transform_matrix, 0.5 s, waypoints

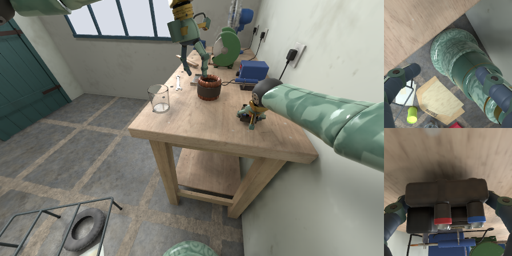R 526 -46 27, 56 2 -83, -3 100 0, 54, tips 0 -33 96, 0 31 97. L 408 119 206, 1 -25 -97, -51 -83 21, 42, tips 0 27 97, 0 -26 97. Camera 111 28 313, 70 24 -67, 32 -95 0
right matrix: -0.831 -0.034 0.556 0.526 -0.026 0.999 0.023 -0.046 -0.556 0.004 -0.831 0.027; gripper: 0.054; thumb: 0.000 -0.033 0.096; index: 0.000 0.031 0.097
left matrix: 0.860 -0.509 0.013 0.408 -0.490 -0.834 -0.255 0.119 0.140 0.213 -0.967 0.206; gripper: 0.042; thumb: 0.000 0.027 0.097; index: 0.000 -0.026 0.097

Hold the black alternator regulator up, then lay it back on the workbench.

right matrix: -0.831 -0.034 0.556 0.552 -0.026 0.999 0.023 -0.045 -0.556 0.005 -0.831 0.074; gripper: 0.039; thumb: 0.000 -0.027 0.096; index: 0.000 0.024 0.097
left matrix: 0.860 -0.509 0.013 0.407 -0.490 -0.834 -0.255 0.119 0.140 0.213 -0.967 0.206; gripper: 0.043
